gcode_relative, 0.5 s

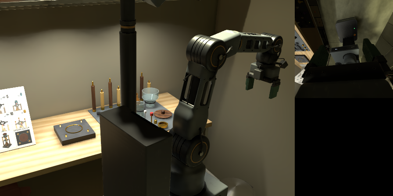R 452 -5 405, 0 0 -100, 0 -100 0, 94. Base. Camera -611 -617 880, 57 71 -41, 78 -62 2

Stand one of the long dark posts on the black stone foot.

G91 G1 X0.0 Y0.4 Z0.0
M100 (base) 44.8 4.1 10.7
